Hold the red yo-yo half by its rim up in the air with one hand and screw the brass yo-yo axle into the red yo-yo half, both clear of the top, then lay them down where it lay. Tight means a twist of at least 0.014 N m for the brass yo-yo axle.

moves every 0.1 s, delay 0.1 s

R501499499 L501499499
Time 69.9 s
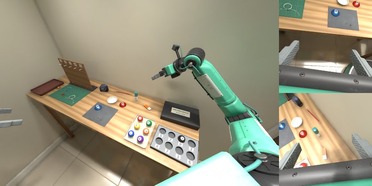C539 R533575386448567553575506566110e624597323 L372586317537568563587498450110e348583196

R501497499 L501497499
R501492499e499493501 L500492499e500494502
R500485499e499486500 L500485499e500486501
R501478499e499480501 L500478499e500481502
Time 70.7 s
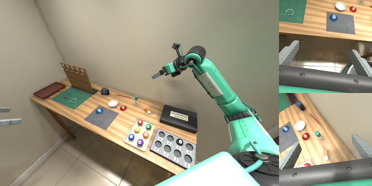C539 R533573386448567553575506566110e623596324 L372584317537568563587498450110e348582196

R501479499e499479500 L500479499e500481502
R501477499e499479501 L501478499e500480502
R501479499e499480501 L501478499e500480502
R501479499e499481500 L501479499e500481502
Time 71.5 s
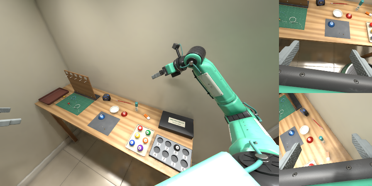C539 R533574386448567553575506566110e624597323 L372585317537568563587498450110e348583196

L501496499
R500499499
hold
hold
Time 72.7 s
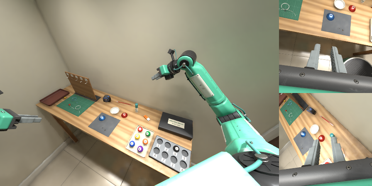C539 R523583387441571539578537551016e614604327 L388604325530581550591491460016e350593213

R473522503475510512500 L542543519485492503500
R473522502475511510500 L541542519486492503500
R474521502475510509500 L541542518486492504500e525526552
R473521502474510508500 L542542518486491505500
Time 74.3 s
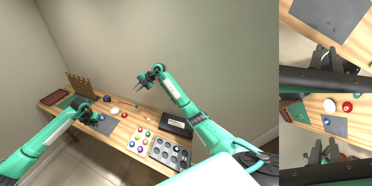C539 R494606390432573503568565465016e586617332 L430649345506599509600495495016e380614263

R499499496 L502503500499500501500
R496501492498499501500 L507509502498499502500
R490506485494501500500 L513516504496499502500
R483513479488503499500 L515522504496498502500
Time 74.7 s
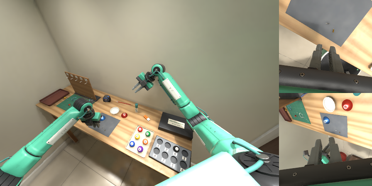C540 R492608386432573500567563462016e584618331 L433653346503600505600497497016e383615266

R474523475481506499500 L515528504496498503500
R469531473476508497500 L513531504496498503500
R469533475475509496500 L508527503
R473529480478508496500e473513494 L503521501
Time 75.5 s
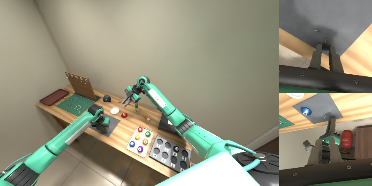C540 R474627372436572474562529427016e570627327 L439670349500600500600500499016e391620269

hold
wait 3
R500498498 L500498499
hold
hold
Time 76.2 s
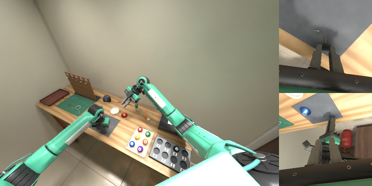C540 R474627372436572474562529427016e569627327 L438670349500600500600500499016e391620269

L500499498
hold
hold
L499501500
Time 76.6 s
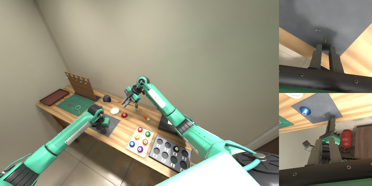C540 R474627372436572474562529427016e569627327 L438670348500600500600500499016e391620269

L499503500
L500504500
L500504500500501500500
L499504500
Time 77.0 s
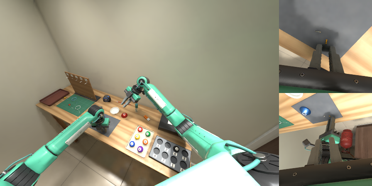C540 R474627372436572474562529427016e569627327 L438672349500600500600500499016e391620269

L499505500
L500505499
L500503499
L500502499
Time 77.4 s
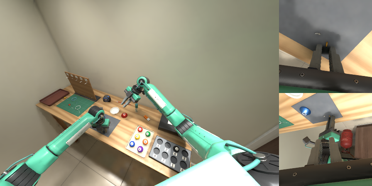C540 R474627372436572474562529427016e569627327 L438674349500600500600500499016e391621268

L500501499
L500501499
L500502499
L500499499
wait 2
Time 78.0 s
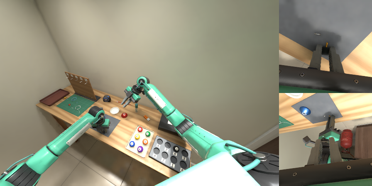C540 R474627372436572474562529427016e569627327 L438674349500600500600500499016e392621269

hold
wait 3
L500499500500500500484
hold
hold
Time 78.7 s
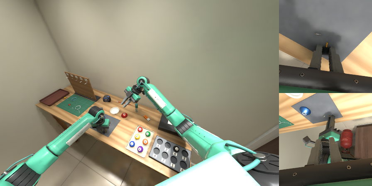C540 R474627372436572474562529427016e569627327 L438674349500600500600500499005e392621269

hold
hold
L500494499
L500489499501500499500
L502481500502502499500
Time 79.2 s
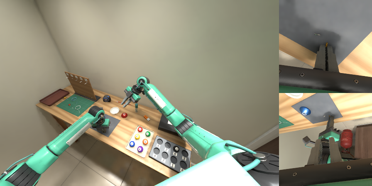C540 R474627372436572474562529427016e569627327 L438674349500600500600500499003e391620269

L504474501503505498500
L509470506507510495500
R499499498 L513471510512515493500
R498500498 L517473513518520491500
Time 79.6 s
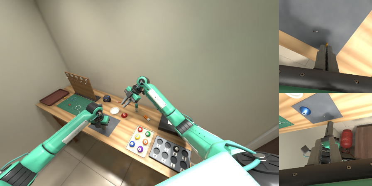C540 R474627372436572474562529427016e569627327 L441662351506600508599495487003e387617268

R497500498 L520476516522524491500
R497500498 L521477517525526492500
R498499498 L523476517527526494500
R498499498 L522476517528524496500
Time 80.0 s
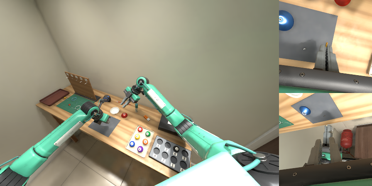C540 R473627371436572474562529427016e569627327 L449652358525591534587495451003e383617264

R498500498 L522475516528522497500
R498500498 L522475515527519498500
R498500498 L521475514525516499500
R498499498 L519478511519511500500
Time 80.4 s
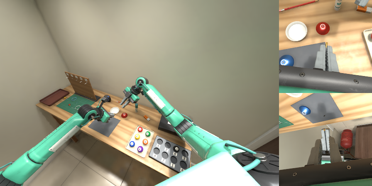C540 R472627371436572474562529427016e568627327 L458643365540573554569514429003e382618261

R498499498 L516482507512507501500
L512487504506503500500
R499500499 L507491502
L503495500
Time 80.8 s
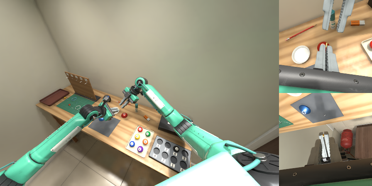C540 R471627370436572474562529427016e567627327 L465635369547562563561529426003e383619262

hold
hold
R499500499
R497502499
R495504499501501499500
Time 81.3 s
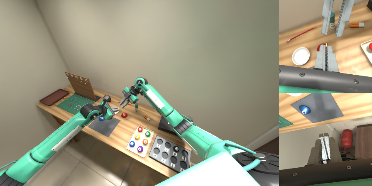C540 R470628371436572474562529427016e567627327 L465634369547562563561529426003e384619263

R493505499
R493505498501500499500
R494505498
R496504498501500500500
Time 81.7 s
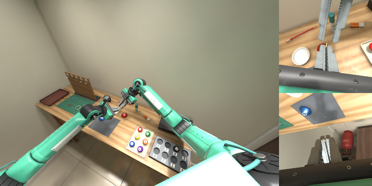C540 R468630370436573475561529427016e566627327 L465634369547562563561529426003e384619263

R498502498
R499500498
hold
hold
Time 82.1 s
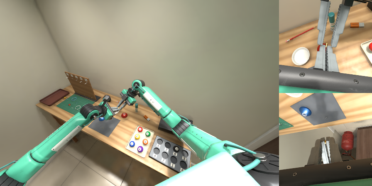C540 R466632370436573476561529427016e565628326 L465634369547562563561529426003e384619263

hold
R500499499500501500484
hold
R500499499500500500500
hold
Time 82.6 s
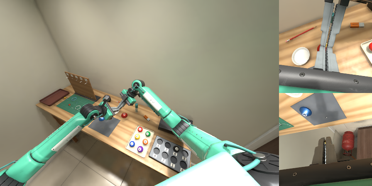C540 R466632370436573477561529426003e565628326 L465634369547562563561529426003e384619263

L501499499501500500513
hold
hold
hold
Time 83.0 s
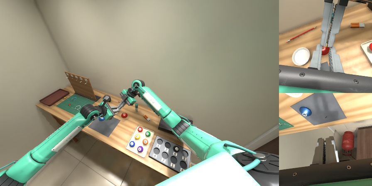C540 R466632370436573476561529426003e565628326 L466634369547561564561529426016e384619262

R501499499 L499500499
L497501498
L494504496500500500540
L492507495500500499540
L492513499499498497540
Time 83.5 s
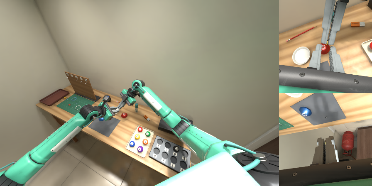C540 R466632370436573476561529426003e565628326 L464636368547561563561529426039e382619260

L495521507499496493526
L503528518498494488500
L510535527497492483500
L514537531498491483500
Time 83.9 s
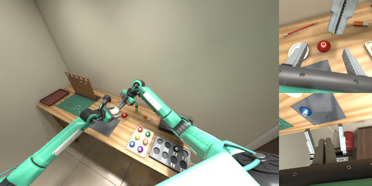C540 R467632370436573476561529426003e565628326 L463646374551556565569518430076e389626260

L515538529498492485500
L513533523498495489500
L510527516499497494500
L507520509500498497500
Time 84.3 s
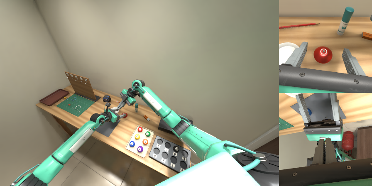C540 R466632370436573476561529426003e565628326 L469662386555548568577501437076e401631264

L504512504
L502506501
L501501500
hold
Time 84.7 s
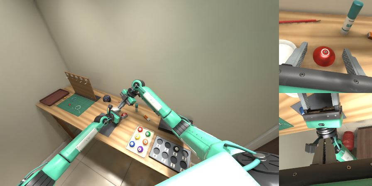C540 R466632370436573476561529426003e565628326 L470667388555547569578500438076e403632265

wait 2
L500499499
L501501500
L502502500
L503503500
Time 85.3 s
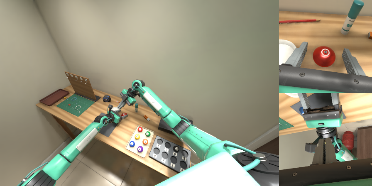C540 R466632370436573476561529426003e565628326 L471667388555547569578500438076e404632265

L503504500
L502504501
L502503501
L502504500
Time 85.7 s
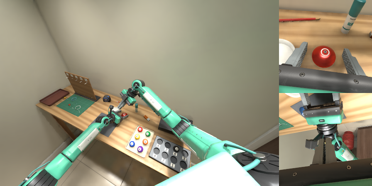C540 R466632370436573476561529426003e565628326 L472670389555547569578500438076e405632266

L501504499
L500503498
L500502498
L500502499
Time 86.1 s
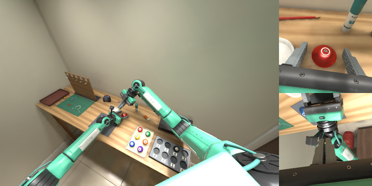C540 R466632370436573476561529426003e565628326 L472671389555547569578500438076e406632266

L500501499
L500501499
hold
L500500498
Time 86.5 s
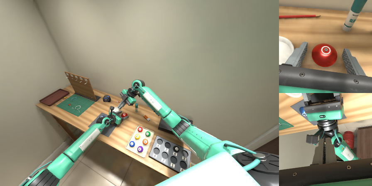C540 R466632370436573476561529426003e565628326 L472673389555547569578500438076e406633266

L500501498
hold
L500499499
hold
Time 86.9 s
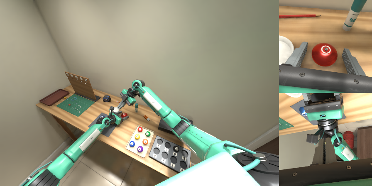C540 R466632370436573476561529426003e565628326 L472673390555546569578500438076e406633266

hold
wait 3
L500499499500500500488
L500499498
hold
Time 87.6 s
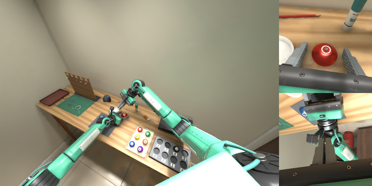C540 R466632370436573476561529426003e565628326 L472673390555546569578500438074e406633266

hold
L500498498500500500460
L500498499500500500460
L501499499500500500490
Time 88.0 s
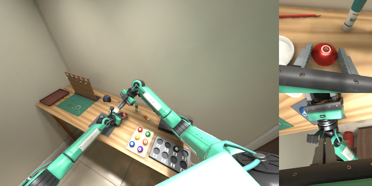C540 R466632370436573476561529426003e565628326 L472673389555547569578500438054e406633266

L501498499500500500490
L500498499500500500490
L500495499
L500490498500500501500
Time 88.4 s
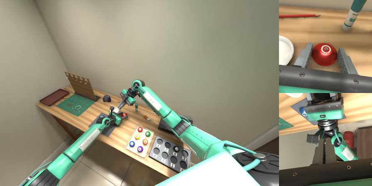C540 R466632370436573476561529426003e565628326 L472673389555547569578500438054e406633266

L498483496499500503500
L496477492498500506500
L491472485497499512500
L486468478495498519500
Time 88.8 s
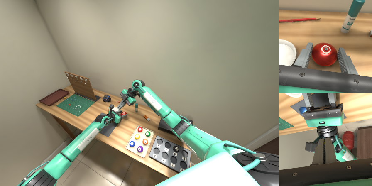C540 R466632370436573476561529426003e565628326 L471665387552552568578504438054e401631265

L480467471492497527500
L477469466489498531500
L480470468489498529500
L484471472489499525500
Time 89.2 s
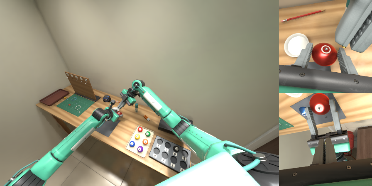C540 R466632370436573476561529426003e565628326 L463654376528572563575524439054e395626266

L492475480491500518500
L499480488494500511500
L504487495496500506500
L505492499
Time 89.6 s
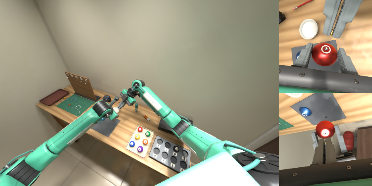C540 R466632370436573476561529426003e565628326 L459642367504584554567537436054e393616274

L504496500
hold
L500499499
hold
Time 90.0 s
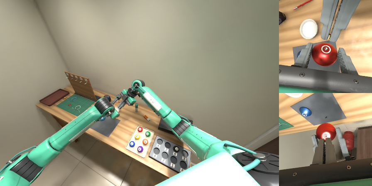C540 R466632370436573476561529426003e565628326 L460641368504585552567537435054e394615276

hold
R499500498503497501500
R498501498506493502500
R497502498510488504500
R496504497514483505500
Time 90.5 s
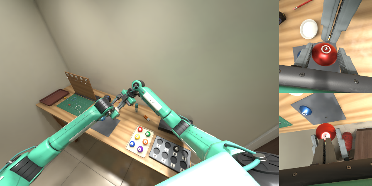C540 R466632370436573476564533431003e565628326 L460641368504585552567537435054e393615276

R495505496519479507500
R495506496521476508500
R495506496520477507500
R495504497517480506500
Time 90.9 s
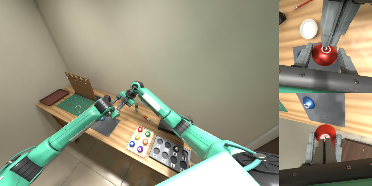C540 R464635369436573476577557469003e566627327 L460641368504585552567537435054e393615276

R497503497512486505500
R498501498508492503500
R499500498504496501500
hold
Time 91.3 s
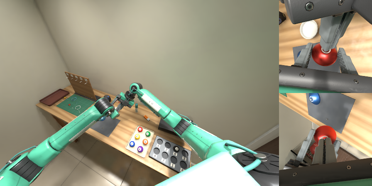C540 R462636368436573476576564493003e567627327 L460641368504585552567537435054e394615275

hold
hold
R500499500
hold
R499500499
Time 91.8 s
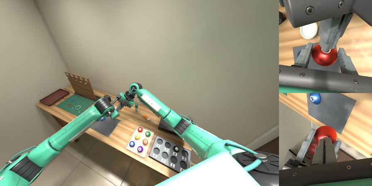C540 R462636368436573476576564494003e567626328 L460641368504585552567537435054e394615275

hold
hold
R500500499
R499500499
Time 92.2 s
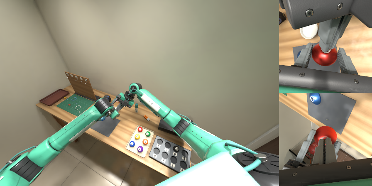C540 R462637368436573476576564494003e566626328 L460641368504585552567537435054e394615276

R499500498
hold
R500499499
hold
hold
L500499499
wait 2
R500499499487515496500
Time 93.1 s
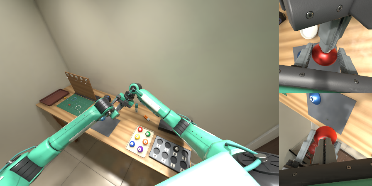C540 R462637368437573476576564494003e566626327 L460641368504585552567537435054e393615276

R499499499474530491500
R499499498469536488500
R500499499469536488500
R500499499469537489500e489507493
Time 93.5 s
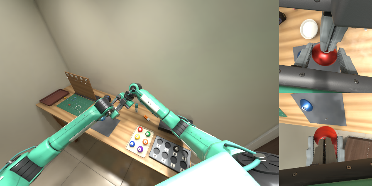C540 R462637368437573476570542442003e565628326 L460641368504585552567537435054e394615275

R500499499468537489500
R499499499468536488500
R499500499469536488500
R500499499469537489500
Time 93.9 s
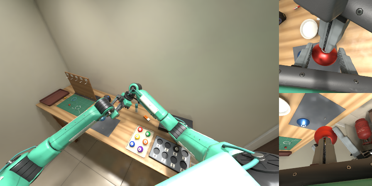C540 R462637368437573476529493405003e561631323 L460641368503585553567537435054e393615276

R500499499471534490500e487507493
R501498499482521493500
R501498499
R501497499499501500500
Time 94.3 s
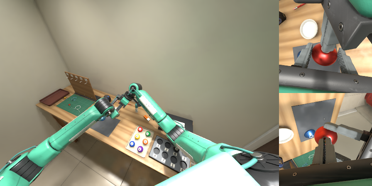C540 R462637368436573476488460409003e557633321 L460641368504585553567537435054e394615276

hold
hold
hold
R501498499500500500510
hold
